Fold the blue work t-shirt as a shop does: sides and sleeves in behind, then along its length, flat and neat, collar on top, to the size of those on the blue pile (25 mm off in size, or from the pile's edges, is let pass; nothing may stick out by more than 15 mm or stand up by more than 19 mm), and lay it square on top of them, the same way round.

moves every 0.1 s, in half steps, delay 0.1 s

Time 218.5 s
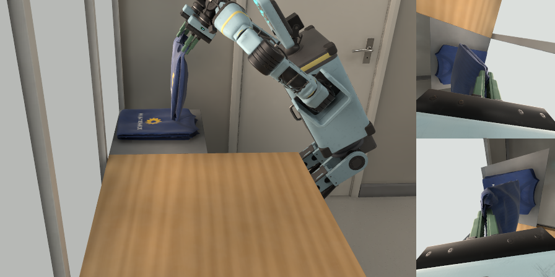C526 R470615731443582493581558511007e532608794 L478615674443582493419443490006e550603621

hold
hold
hold
hold
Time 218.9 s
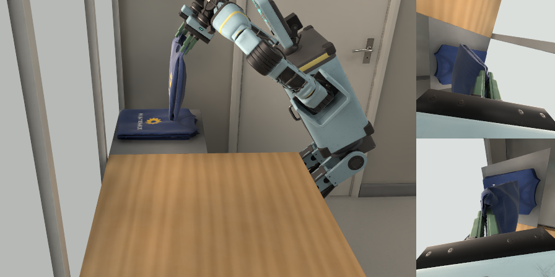C526 R470615731443582493581557511007e532608794 L477615674443582493419443490006e549603621

hold
hold
hold
hold
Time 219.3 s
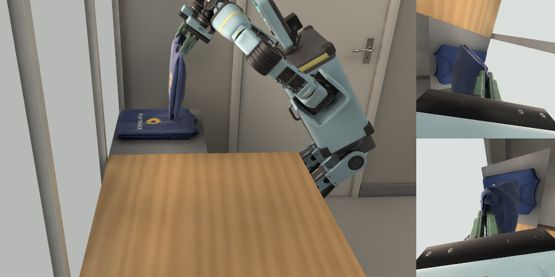C526 R469616731443582493581557511007e532608794 L477616674443582493419443490006e549603621

hold
hold
hold
hold
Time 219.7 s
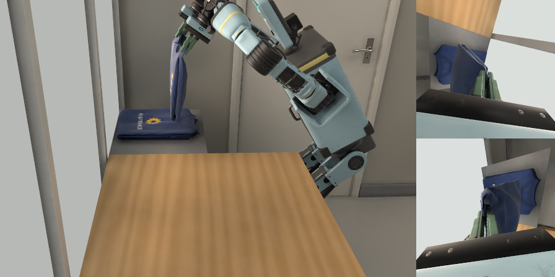C526 R469616731443582493581557511007e532608794 L477616674443582493419443490006e549603621

R500500500 L500500500
hold
hold
hold
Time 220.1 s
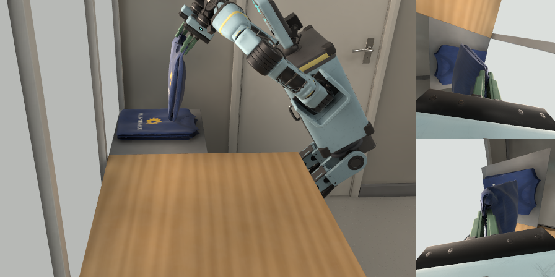C526 R469616731443582493581557511007e532608794 L477616674443582493419443490006e549603621

hold
hold
hold
hold
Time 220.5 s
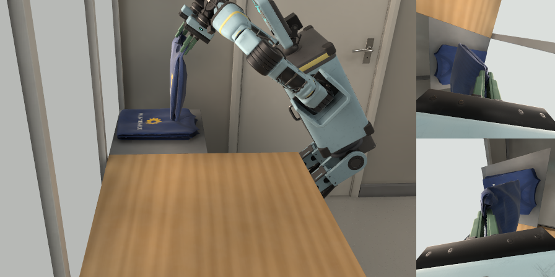C526 R469616731443582493581557511007e532608794 L477616674443582493419443490006e549603621

hold
hold
hold
hold
